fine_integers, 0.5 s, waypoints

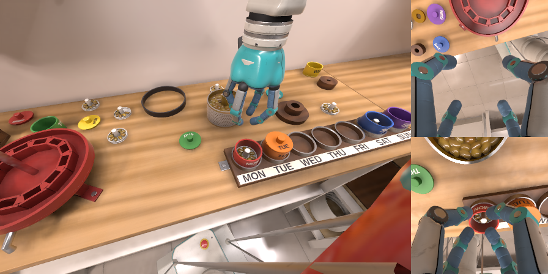R 293 -217 105, -9 6 -99, -94 -35 6, 26, tips 0 -21 123, 20 0 122, 0 19 122, -19 0 122. L 314 277 266, 0 -1 -100, 25 -97 1, 76, tips 0 45 123, 45 0 123, 0 -45 123, -45 0 123. Base. Head -30 52. Camera 141 -37 314, 54 -31 -78, -50 -87 0
29265,-21707,10501,25708,-17935,-1643,2650,0,-2057,12295,2036,0,12246,0,1933,12218,-1903,0,12243,31380,27678,26573,31100,4029,-56,7593,0,4475,12291,4460,0,12325,0,-4458,12326,-4459,0,12325,0,0,0,-5190,9021

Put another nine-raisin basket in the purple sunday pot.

44150,-26910,10929,20108,-25217,169,3002,0,-2165,12339,2199,0,12309,0,2191,12284,-2157,0,12313,31408,27675,26559,31101,4030,-64,7553,0,4496,12292,4437,0,12343,0,-4435,12344,-4438,0,12342,-10,0,3,-5185,9018
